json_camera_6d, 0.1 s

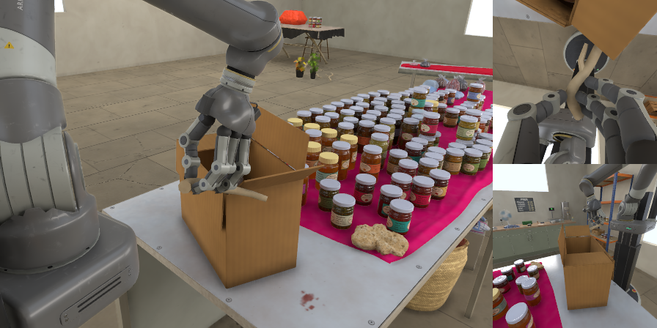R -84 24 754, -36 90 23, 72 43 -54, 14, tips 0 -26 175, 30 25 178, 0 11 178, -30 25 178. Camera 687, 2 -91 -41
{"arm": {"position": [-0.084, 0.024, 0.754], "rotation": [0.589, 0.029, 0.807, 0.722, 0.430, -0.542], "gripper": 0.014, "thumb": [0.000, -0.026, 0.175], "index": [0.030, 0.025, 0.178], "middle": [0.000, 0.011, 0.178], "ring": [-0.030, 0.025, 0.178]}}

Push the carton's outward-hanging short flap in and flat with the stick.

{"arm": {"position": [-0.096, -0.010, 0.762], "rotation": [0.586, 0.036, 0.809, 0.721, 0.431, -0.542], "gripper": 0.000, "thumb": [0.000, -0.004, 0.166], "index": [0.030, 0.013, 0.174], "middle": [0.000, -0.003, 0.172], "ring": [-0.030, 0.014, 0.174]}}
